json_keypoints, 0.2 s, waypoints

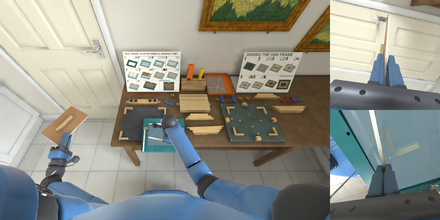R 448 -22 38, 0 0 -100, 98 -21 0, 6. L 415 502 179, 100 9 -1, -1 -1 -100, 10. Base. Head 0 55. Camera 103 0 856, 57 0 -82, 0 -100 0
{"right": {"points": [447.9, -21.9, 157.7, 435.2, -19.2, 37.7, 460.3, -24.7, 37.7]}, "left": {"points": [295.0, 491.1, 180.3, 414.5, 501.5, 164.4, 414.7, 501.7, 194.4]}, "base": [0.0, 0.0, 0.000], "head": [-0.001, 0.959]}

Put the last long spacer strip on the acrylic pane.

{"right": {"points": [440.1, -22.8, 154.4, 430.0, -21.5, 34.5, 449.8, -24.2, 34.4]}, "left": {"points": [294.5, 490.9, 180.2, 414.0, 501.3, 169.8, 414.1, 501.4, 189.8]}, "base": [-0.1, 0.1, 0.000], "head": [-0.004, 0.960]}
